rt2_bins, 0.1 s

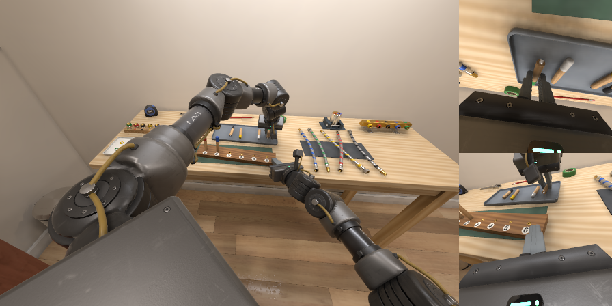R 593 354 33, 45 83 -33, 88 -47 0, 0. L 745 513 33, 42 31 -85, -59 81 0, 13. Camera 104 64 535, 49 58 -65, 76 -64 0

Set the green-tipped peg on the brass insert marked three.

0 128 128 128 128 128 128 255 121 123 134 129 129 125 231
